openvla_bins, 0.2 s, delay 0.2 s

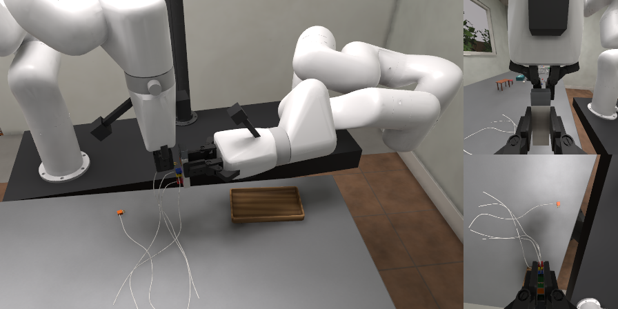R -124 4 720, 2 78 62, -30 -59 75, 8. L -68 15 744, -95 19 -24, -30 -60 74, 24. Camera 1420, 0 -78 -62

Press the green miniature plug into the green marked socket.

129 128 128 128 129 127 1 128 128 128 128 128 128 1
